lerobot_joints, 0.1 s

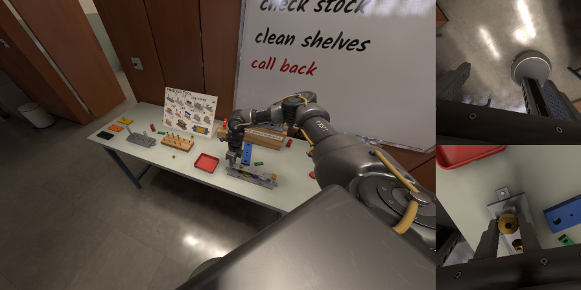R joints 81 41 -110 86 -64 -6 -79, 528 -350 82, 0 -1 -100, 55 -83 1, 29. L joints -27 139 29 104 -70 39 135, 467 429 474, 0 0 -100, 0 -100 0, 110. Torso joints 899. Base. Head -28 46. Camera 121 -38 746, 61 -33 -72, -47 -88 0
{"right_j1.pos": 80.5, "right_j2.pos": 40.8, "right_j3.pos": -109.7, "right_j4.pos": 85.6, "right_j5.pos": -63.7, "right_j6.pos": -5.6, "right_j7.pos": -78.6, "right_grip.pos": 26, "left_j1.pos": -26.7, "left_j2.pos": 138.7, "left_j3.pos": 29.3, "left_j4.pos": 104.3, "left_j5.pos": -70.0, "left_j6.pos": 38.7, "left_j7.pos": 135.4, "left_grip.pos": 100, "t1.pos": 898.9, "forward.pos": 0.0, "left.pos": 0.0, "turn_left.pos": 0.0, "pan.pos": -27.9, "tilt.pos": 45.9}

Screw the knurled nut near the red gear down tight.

{"right_j1.pos": 78.2, "right_j2.pos": 41.5, "right_j3.pos": -105.5, "right_j4.pos": 85.0, "right_j5.pos": -65.7, "right_j6.pos": -7.0, "right_j7.pos": -51.2, "right_grip.pos": 17, "left_j1.pos": -26.7, "left_j2.pos": 138.7, "left_j3.pos": 29.3, "left_j4.pos": 104.3, "left_j5.pos": -70.0, "left_j6.pos": 38.6, "left_j7.pos": 135.5, "left_grip.pos": 100, "t1.pos": 899.2, "forward.pos": 0.0, "left.pos": 0.0, "turn_left.pos": 0.0, "pan.pos": -27.9, "tilt.pos": 45.9}
